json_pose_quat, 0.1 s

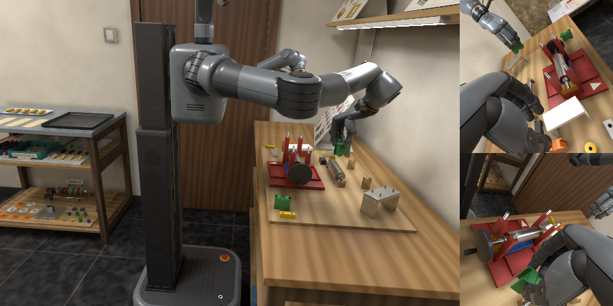R 526 -104 959, 1 0 -100, -53 85 0, 18, tips 17 28 123, 25 63 125, 6 63 124, -14 62 121. L 435 270 986, 0 0 -100, -27 96 0, 30, tips 17 -23 123, 26 -70 125, 6 -70 125, -15 -70 121. Base. Camera 199 -1069 1283, -4 93 -37, 100 6 4
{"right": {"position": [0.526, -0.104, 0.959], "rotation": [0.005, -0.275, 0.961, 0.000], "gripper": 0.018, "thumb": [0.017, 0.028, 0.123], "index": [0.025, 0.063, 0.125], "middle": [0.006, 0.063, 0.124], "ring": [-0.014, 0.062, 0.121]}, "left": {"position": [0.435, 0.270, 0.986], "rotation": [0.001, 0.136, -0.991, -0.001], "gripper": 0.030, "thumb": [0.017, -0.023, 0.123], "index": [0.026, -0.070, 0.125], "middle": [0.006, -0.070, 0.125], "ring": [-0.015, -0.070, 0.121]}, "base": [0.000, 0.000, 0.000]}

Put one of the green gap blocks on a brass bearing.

{"right": {"position": [0.488, -0.091, 0.983], "rotation": [0.002, -0.204, 0.979, 0.000], "gripper": 0.003, "thumb": [0.018, 0.043, 0.119], "index": [0.024, 0.053, 0.122], "middle": [0.006, 0.058, 0.123], "ring": [-0.014, 0.059, 0.120]}, "left": {"position": [0.435, 0.270, 0.987], "thumb": [0.017, -0.024, 0.124], "index": [0.025, -0.070, 0.125], "ring": [-0.014, -0.070, 0.121]}}
